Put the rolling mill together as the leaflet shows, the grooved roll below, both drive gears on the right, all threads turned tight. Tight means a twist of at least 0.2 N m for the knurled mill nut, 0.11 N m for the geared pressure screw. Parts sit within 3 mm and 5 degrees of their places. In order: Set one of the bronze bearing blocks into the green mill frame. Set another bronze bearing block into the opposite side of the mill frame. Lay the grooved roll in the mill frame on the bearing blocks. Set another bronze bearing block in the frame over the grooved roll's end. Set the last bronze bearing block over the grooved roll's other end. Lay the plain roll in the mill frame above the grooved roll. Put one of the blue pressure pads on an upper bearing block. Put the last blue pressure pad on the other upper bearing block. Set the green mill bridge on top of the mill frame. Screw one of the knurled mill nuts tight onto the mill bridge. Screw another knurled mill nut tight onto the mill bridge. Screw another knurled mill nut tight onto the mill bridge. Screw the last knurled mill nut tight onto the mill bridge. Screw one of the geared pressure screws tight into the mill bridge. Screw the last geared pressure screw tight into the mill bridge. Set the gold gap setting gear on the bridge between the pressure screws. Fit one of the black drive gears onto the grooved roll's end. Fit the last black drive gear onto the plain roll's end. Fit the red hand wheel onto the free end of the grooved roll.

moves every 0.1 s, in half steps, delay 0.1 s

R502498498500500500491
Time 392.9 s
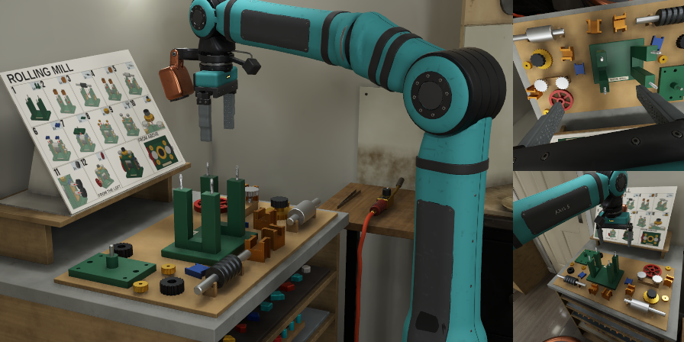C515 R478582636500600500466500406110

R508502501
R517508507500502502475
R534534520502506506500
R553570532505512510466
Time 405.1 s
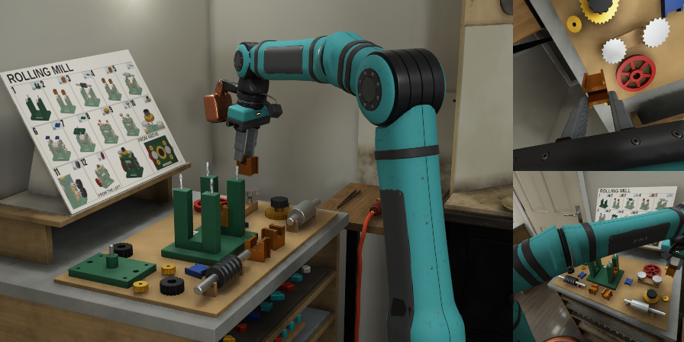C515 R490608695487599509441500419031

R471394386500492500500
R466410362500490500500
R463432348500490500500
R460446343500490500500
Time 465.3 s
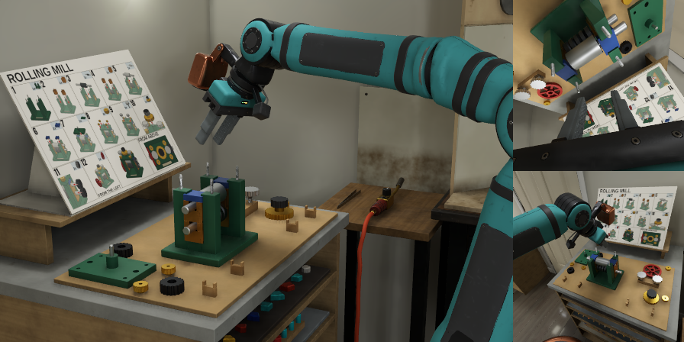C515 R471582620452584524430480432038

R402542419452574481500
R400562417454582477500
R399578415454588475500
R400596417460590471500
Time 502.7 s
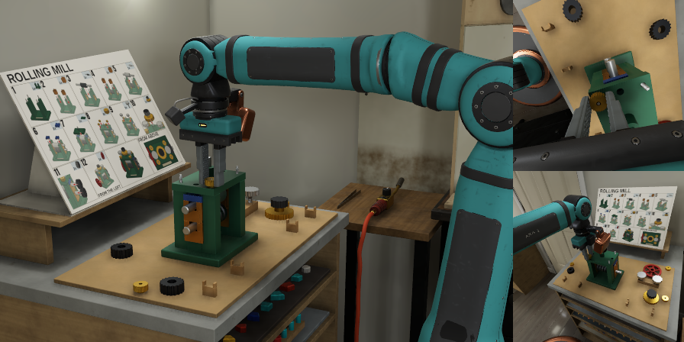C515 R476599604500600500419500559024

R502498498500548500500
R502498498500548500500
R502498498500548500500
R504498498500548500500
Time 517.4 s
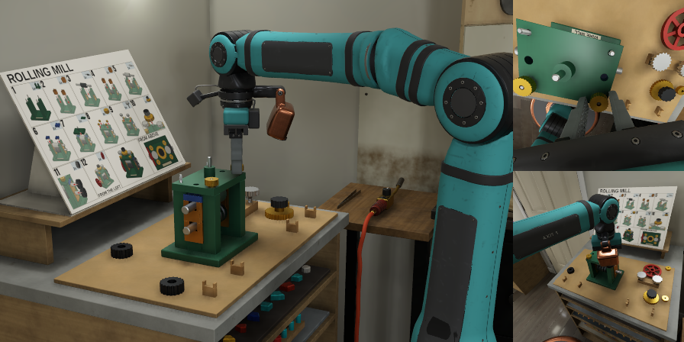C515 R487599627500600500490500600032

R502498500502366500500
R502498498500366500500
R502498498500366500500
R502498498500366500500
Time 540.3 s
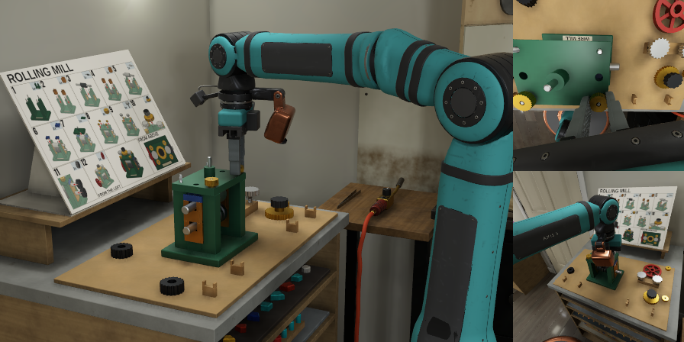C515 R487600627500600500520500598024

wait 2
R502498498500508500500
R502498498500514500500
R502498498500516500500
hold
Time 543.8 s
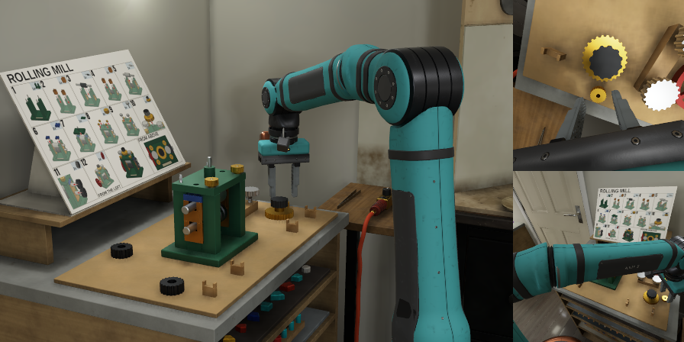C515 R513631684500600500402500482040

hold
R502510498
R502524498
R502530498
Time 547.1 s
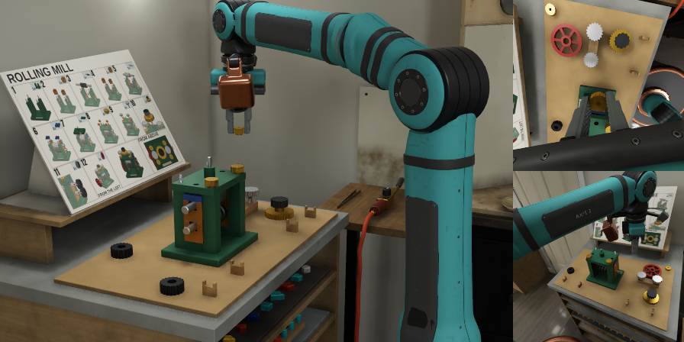C515 R487586652500600500600500502024

R436524417500428502500
R447532428498458500500
R464534451
R480532473
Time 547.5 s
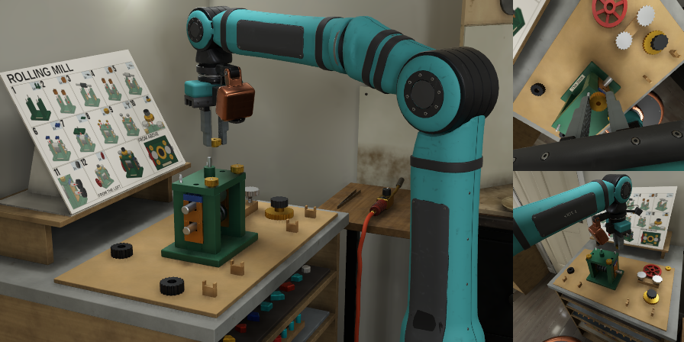C515 R475589638500600500587500549024

R495522490
R500510496500500502500
R502500498
hold
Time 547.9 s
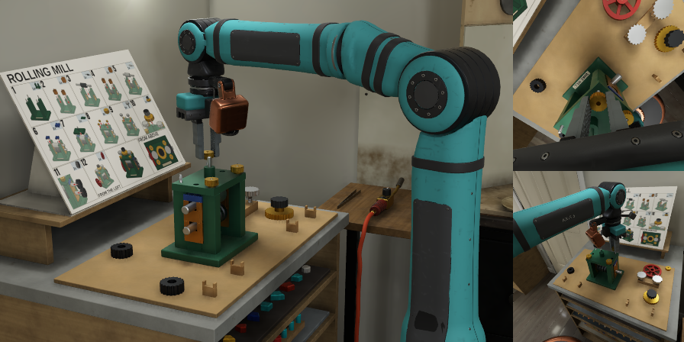C515 R472594635500600500586500551024

hold
R502500498
R500504498
R500510498
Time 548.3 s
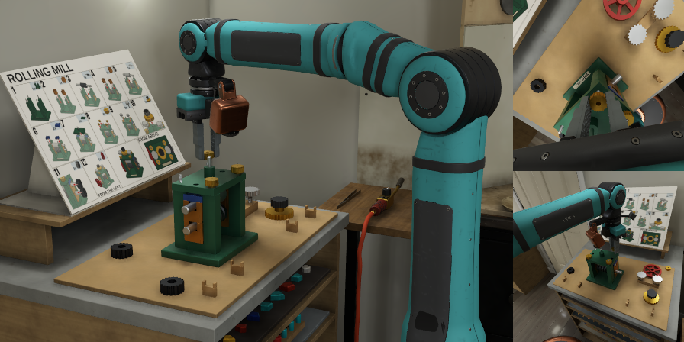C515 R472594635500600500586500551024

R500512498
R502512498
R502510498
R502510498
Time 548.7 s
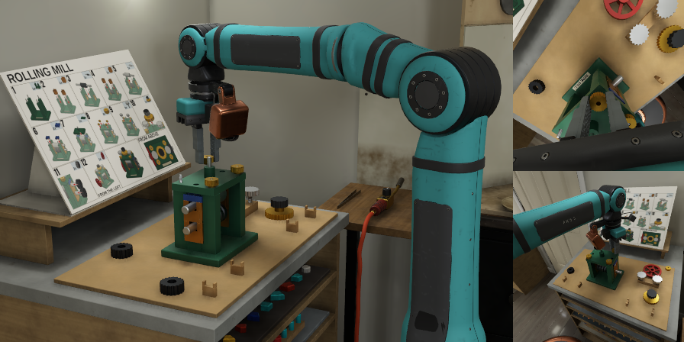C515 R472597635500600500586500551024

R502510498
R502508498
R502504498
R502498498
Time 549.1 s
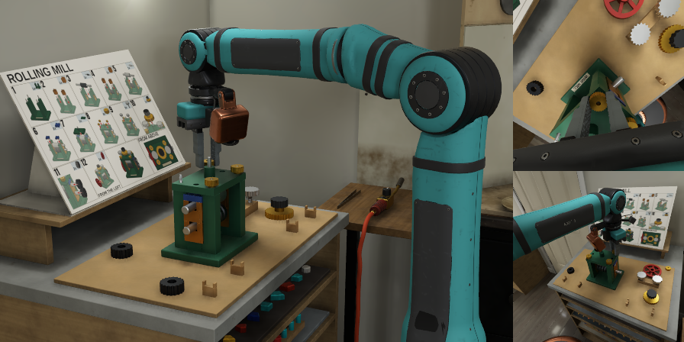C515 R472599635500600500586500551024

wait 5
R502498498500508500500
R502498498500544500500
R502498498500588500500
R502498498500620500500
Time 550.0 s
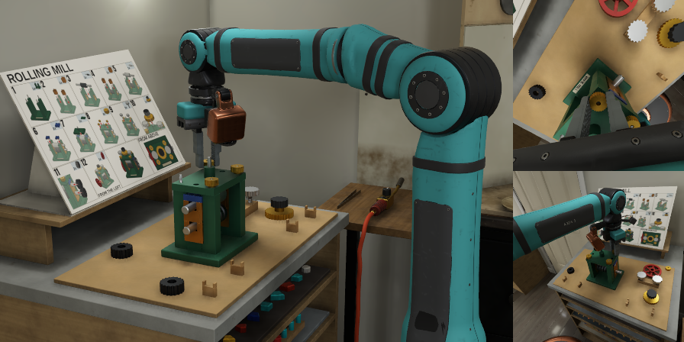C515 R472599635500600500592500538024

R502496498500632500500
R502496498500634500500
R502496498500634500500
R502496498500634500500
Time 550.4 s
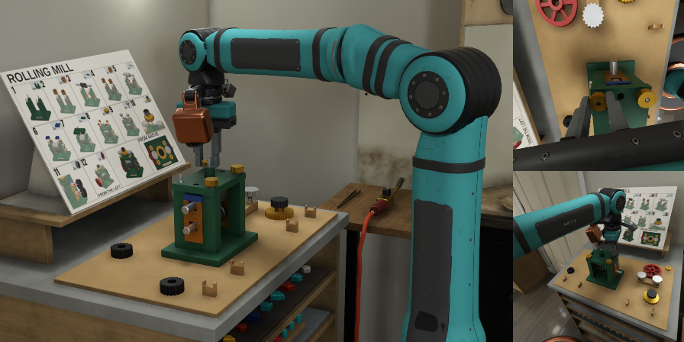C515 R472599635500600500593500462024

R502496498500634500500
R502496498500636500500
R502496498500636500500
R502496498500634500500
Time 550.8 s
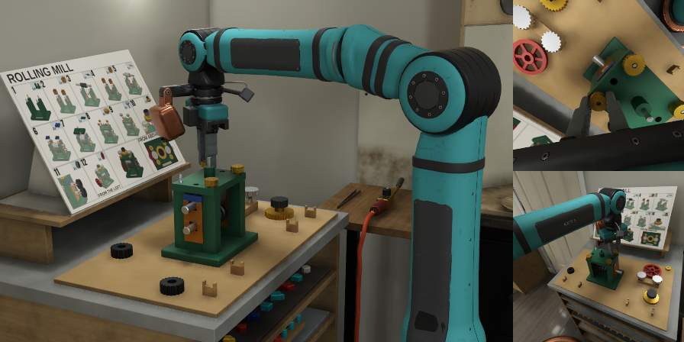C515 R472599635500600500536500407024

R502496498500634500500
R502496498500634500500
R502496498500634500500
R502496498500634500500
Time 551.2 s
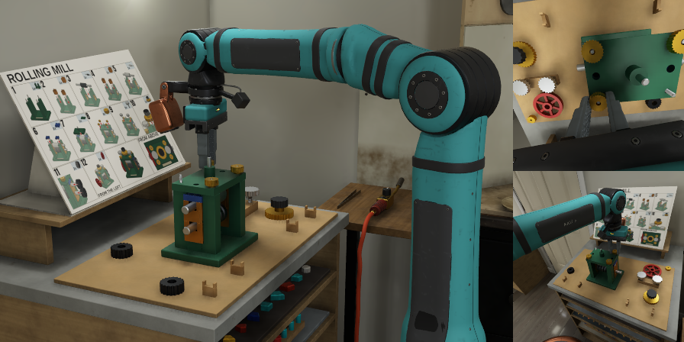C515 R472599635500600500457500410024

R502496498500634500500
R502496498500636500500
R502496498500636500500
R502496498500634500500
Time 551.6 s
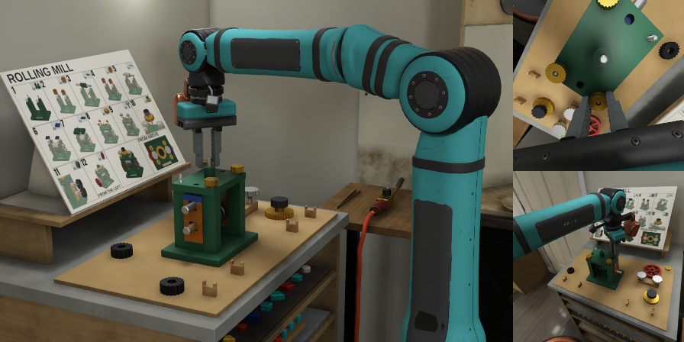C515 R472599635500600500405500469024

R502496498500634500500
R502496498500634500500
R502496498500634500500
R502496498500634500500
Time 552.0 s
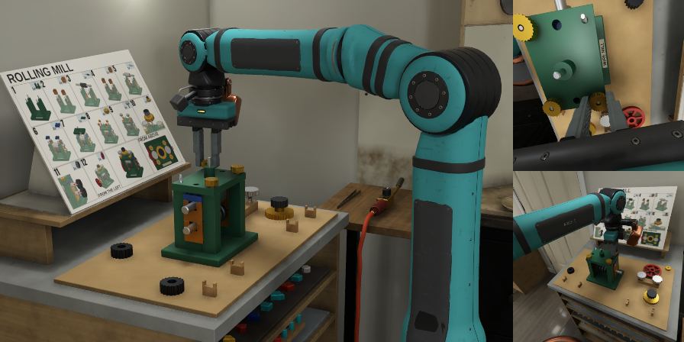C515 R472599635500600500412500547024

R502496498500634500500
R502496498500636500500
R502496498500636500500
R502496498500634500500
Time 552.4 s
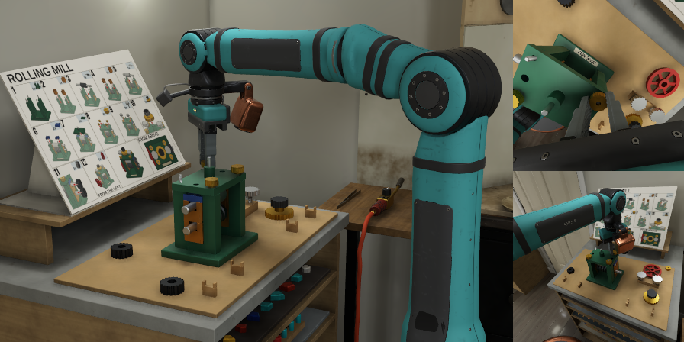C515 R472599635500600500474500596024

R502496498500634500500
R502496498500614500500
R502496498500572500500
hold
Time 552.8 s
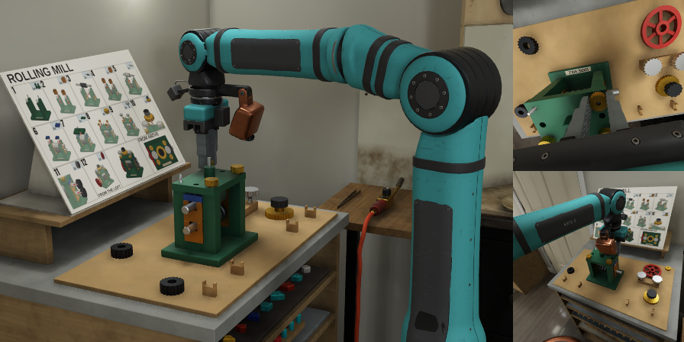C515 R472599635500600500546500589024

hold
hold
R502496498500500500510
R502496498500500500509
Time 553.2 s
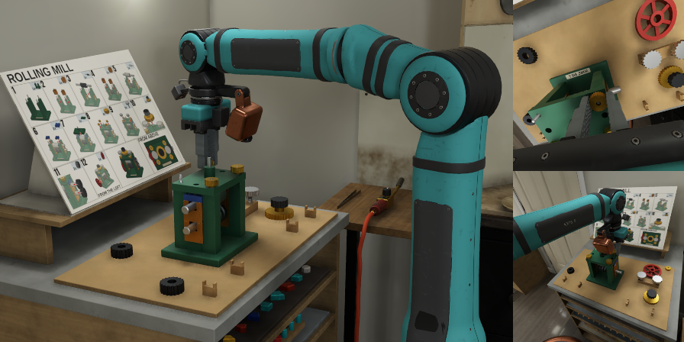C515 R472599635500600500552500585024

hold
R500498498
R500498498500496500500
R500498498500460500500
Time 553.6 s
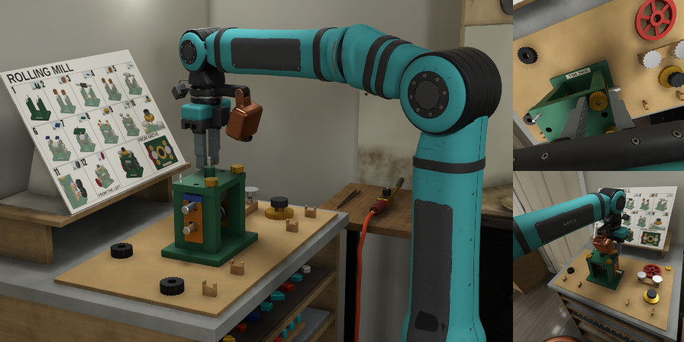C515 R472599635500600500552500585033

R502498498500416500500
R502498498500380500500
R502498498500368500500
R502498498500366500500
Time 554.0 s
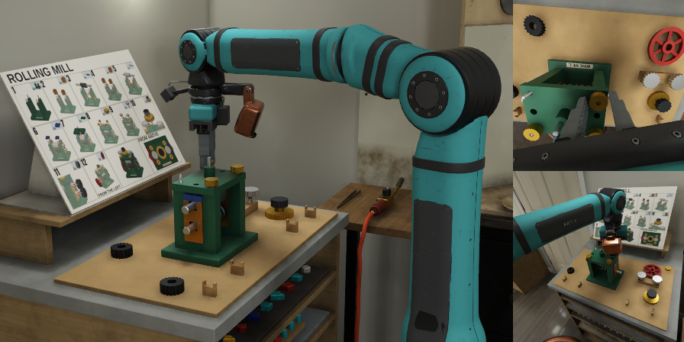C515 R472599635500600500506500600033

R502498498502366500500
R502498498502366500500
R502496496500366500500
R502496498500366500500
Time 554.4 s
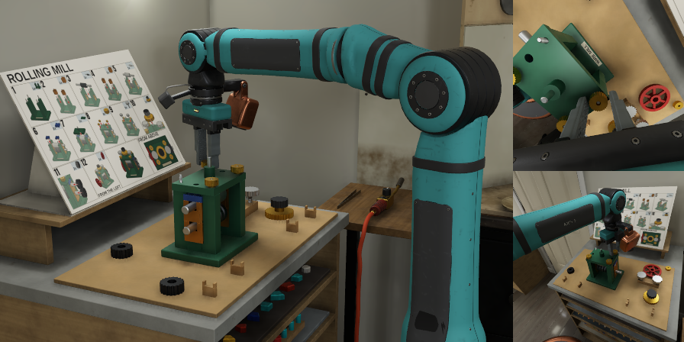C515 R472599635500600500432500573033

R500498498500366500500
R500498498500366502500
R502498498500366502500
R502498498500364500500
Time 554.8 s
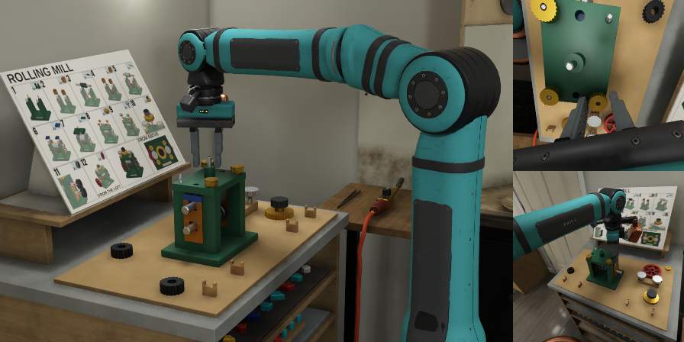C515 R472599635500600500400500501033

R502498498500364500500
R502498498500366500500
R502496498500366502500
R502496498500366502500
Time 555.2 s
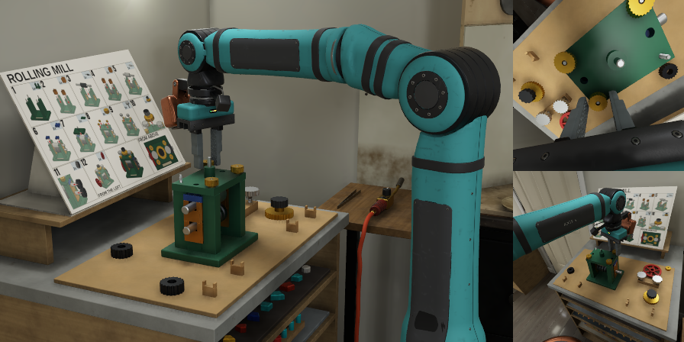C515 R472599635500600500430500428033

R502496498500366500500
R502498498500366500500
R502498498500366500500
R502498498500366500500
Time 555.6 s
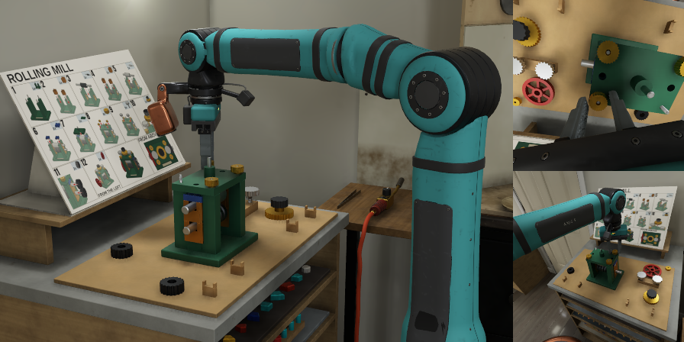C515 R472599635500600500504500400033

R502498498500366500500
R500498498500366500500
R500498498500366500500
R500498498500364500500
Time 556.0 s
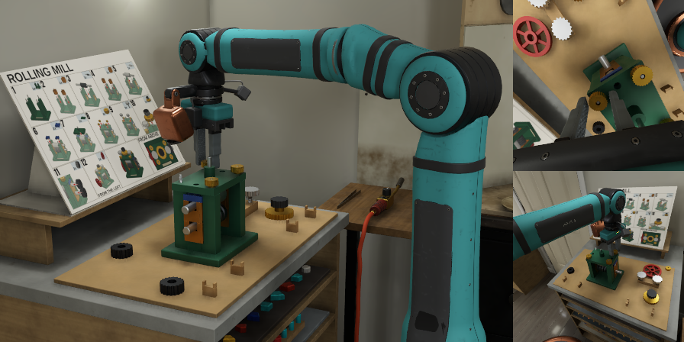C515 R472599635500600500581500442033

R502498498500364500500
R502498498500366500500
R502498498500366500500
R502498498500382500500
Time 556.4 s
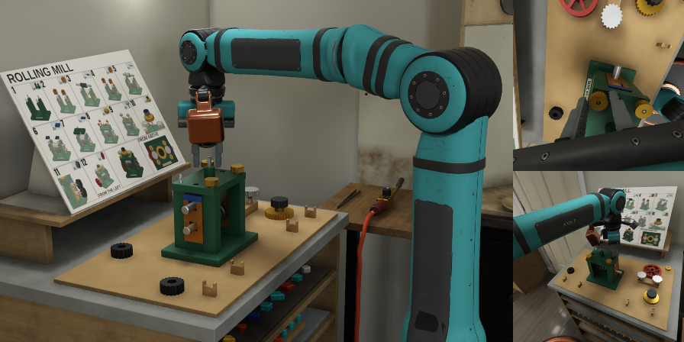C515 R472599635500600500600500509033

R502498498500424498500
R502498498500466498467
hold
hold
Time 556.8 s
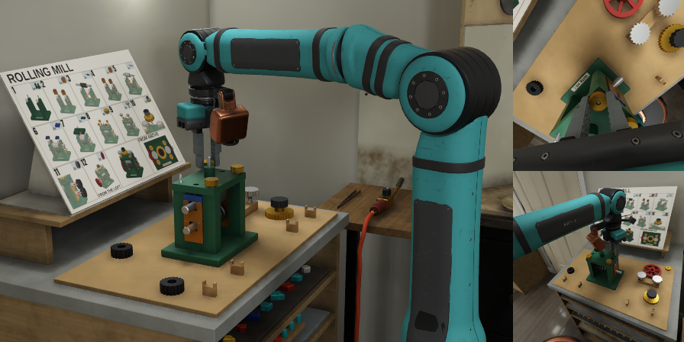C515 R472599635500600500586500551024

hold
R500498498502518500500
R500498498502558500500
R500498498502600500500
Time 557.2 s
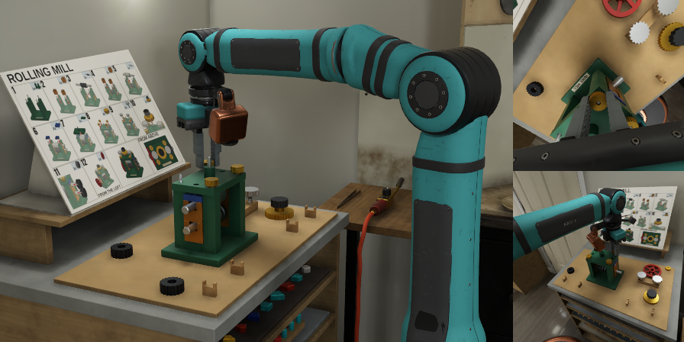C515 R472599635500600500591500541024

R500498498500626502500
R500498498500634502500
R502498498500634502500
R502498498500634502500
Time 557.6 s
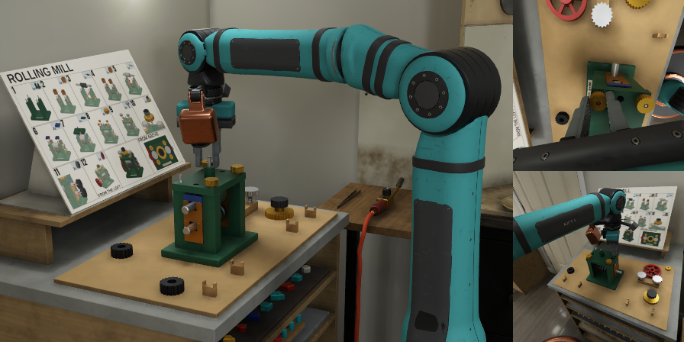C515 R472599635500600500597500475024

R502498498500634502500
R502498498500634500500
R502498498500634500500
R502498498500634500500
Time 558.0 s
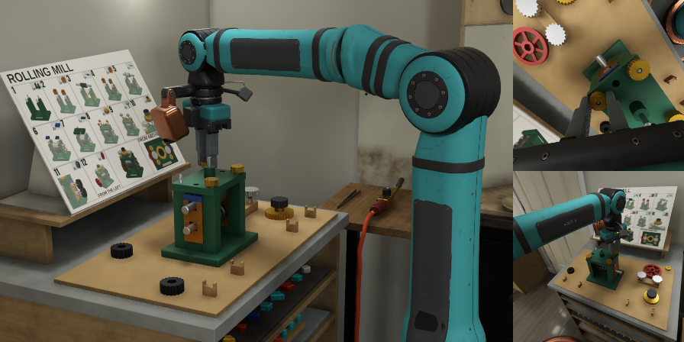C515 R472599635500600500549500413024

R502498498500636500500
R502498498500636500500
R502498498500634500500
R502498498500634500500
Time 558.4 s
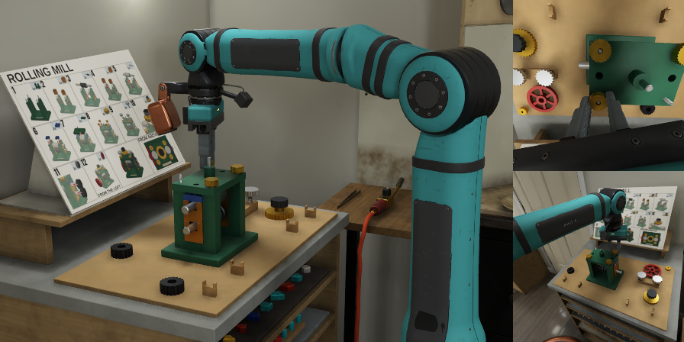C515 R472599635500600500470500405024

R502498498500634500500
R502496496500634500500
R502496496500634500500
R502496496500634500500
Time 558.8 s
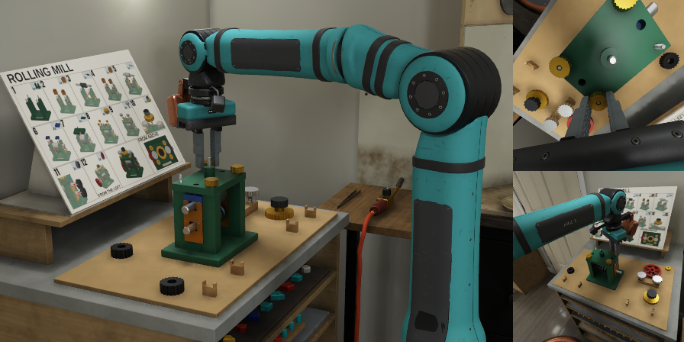C515 R472599635500600500411500455024

R502496496500636500500
R502496496500636500500
R502496496500634500500
R502496496500634500500
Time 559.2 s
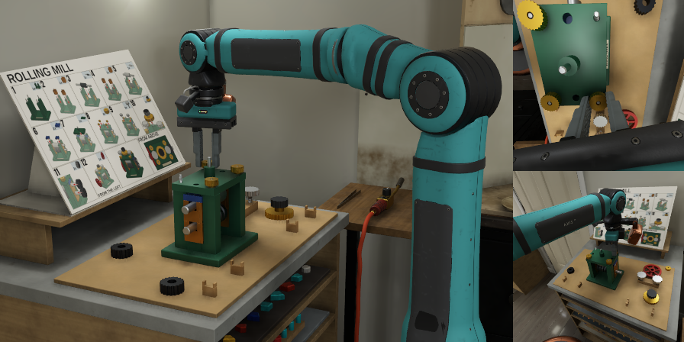C515 R472599635500600500406500535024

R500496496500634500500
R500496496500634500500
R500496496500634500500
R500496496500634500500
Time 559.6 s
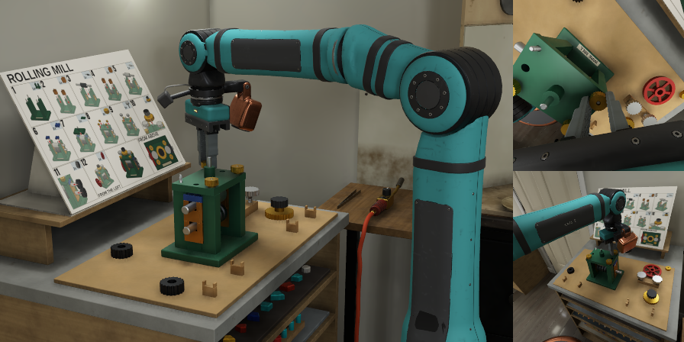C515 R472599635500600500460500592024

R500496498500634500500
R500496498500634500500
R500496498500602500500
R500496498500558500500
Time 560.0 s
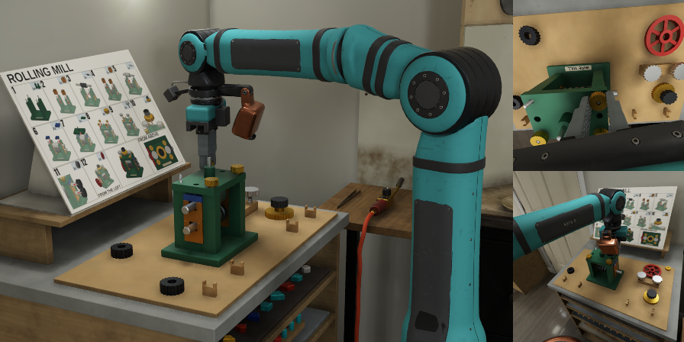C515 R472599635500600500545500589024

R500496498500520502500
hold
hold
R500496498500500500510
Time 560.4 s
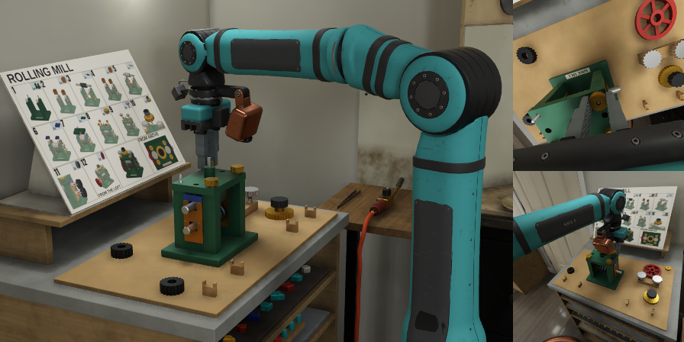C515 R472599635500600500553500585024

R500496498500500500509
hold
hold
R502498498500498502500
R502498498500468500500
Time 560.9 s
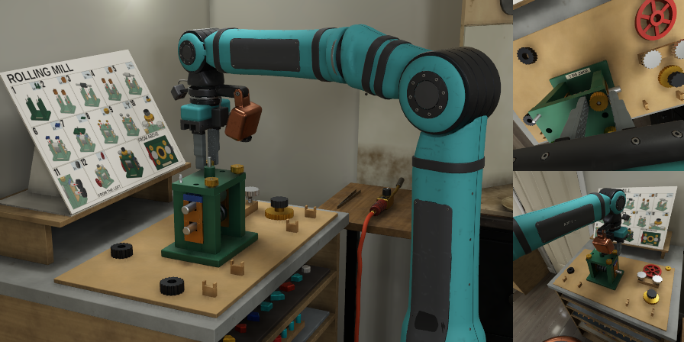C515 R472599635500600500553500585033

R502498498500424500500
R502498498500386500500
R502498498500370500500
R502498498500366500500
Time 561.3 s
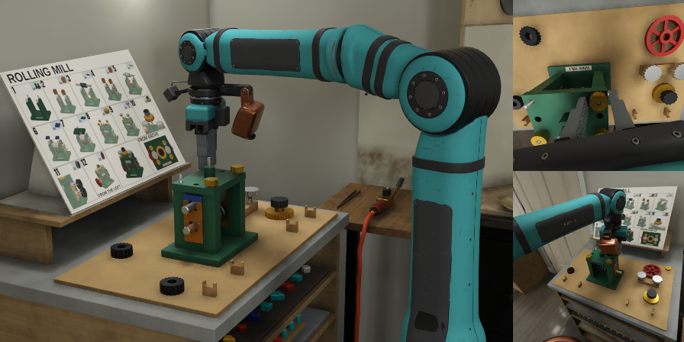C515 R472599635500600500520500598033

R502498498500366500500
R500498498500366500500
R502496498500366500500
R502496498500364502500
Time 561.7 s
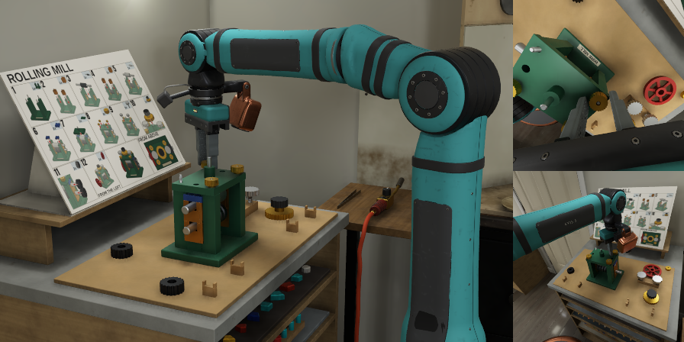C515 R472599635500600500443501582033

R502498498500364502500
R502498498500366502500
R502498498502366500500
R502498498502366500500
